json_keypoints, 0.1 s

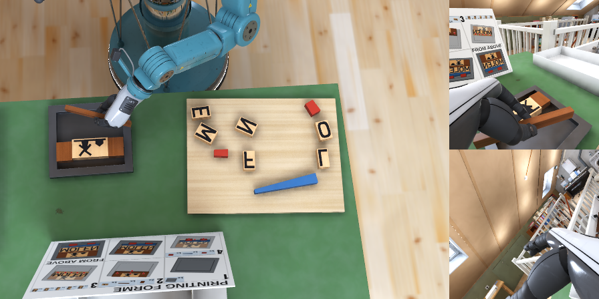R 550 -9 529, 64 77 1, 77 -64 1, 96, tips 15 -12 123, 21 106 124, 4 106 125. L 539 100 82, 11 -61 -79, -97 -23 4, 0, tips 15 -36 125, 16 -58 126, 7 -44 63. Base. Camera 906 518 1492, -29 -7 -96, -42 91 6
{"right": {"points": [474.2, -102.0, 528.1, 505.7, 27.5, 528.8, 595.2, -46.3, 529.8], "thumb": [15.0, -12.0, 123.1], "index": [21.2, 105.6, 124.2], "middle": [4.1, 106.3, 125.3]}, "left": {"points": [525.2, 172.4, 176.0, 529.1, 97.2, 82.0, 548.7, 101.9, 81.3], "thumb": [15.1, -35.6, 124.6], "index": [15.9, -57.6, 125.6], "middle": [6.9, -44.1, 62.8]}, "base": [0.0, 0.0, 0.000]}

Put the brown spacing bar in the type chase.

{"right": {"points": [474.0, -101.8, 528.0, 505.4, 27.7, 528.7, 595.0, -46.0, 529.8]}, "left": {"points": [536.3, 149.9, 154.1, 543.0, 75.3, 59.9, 562.5, 79.8, 59.8], "thumb": [16.4, -46.5, 121.3], "index": [17.6, -47.0, 122.1], "middle": [6.8, -44.0, 62.7]}, "base": [-0.1, 0.1, 0.000]}
